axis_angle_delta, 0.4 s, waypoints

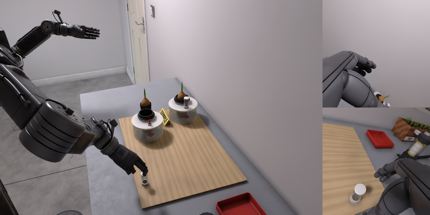R 334 -399 106, 26 10 -96, 34 -94 0, 75, tips 13 -5 105, 20 83 106, 5 83 105, -9 34 55, -18 33 50. L 528 217 418, 27 -96 -3, -93 -27 27, 81, tips 13 10 103, 18 -89 104, 3 -89 105, -11 -90 102, -24 -88 86. Base. Camera 22 -961 746, 52 67 -53, 77 -63 -4

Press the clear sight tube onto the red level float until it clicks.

right position: 1.8 -1.2 -2.1; rotation: -0.57 0.25 0.78 0.1; gripper: 5.0; thumb: 0.0 1.2 -0.1; index: 0.0 -1.3 -0.1; middle: 0.0 -1.5 0.0; ring: 0.0 0.0 0.0; little: 0.1 0.0 -0.1
left position: 0.0 0.0 0.0; rotation: 0.12 0.99 -0.02 0.1
base: 0.0 0.0 0.0
